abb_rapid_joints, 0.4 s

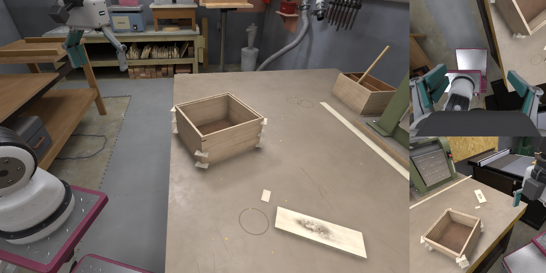R joints 24 -15 1 117 0 79 -22, 497 -107 1248, 0 0 -100, 0 -100 0, 116. Torso joints 430. Camera 50 -493 1430, 77 20 -61, 25 -97 0
MoveAbsJ [23.6,-15.5,1.0,117.4,0.2,78.7,-22.4], vmax, fine, tool0;
g_MoveTo 115.7;
Set_torso [429.7];

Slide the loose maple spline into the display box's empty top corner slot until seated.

MoveAbsJ [27.7,-10.0,-5.1,119.4,-1.2,70.9,-21.7], vmax, fine, tool0;
g_MoveTo 100.4;
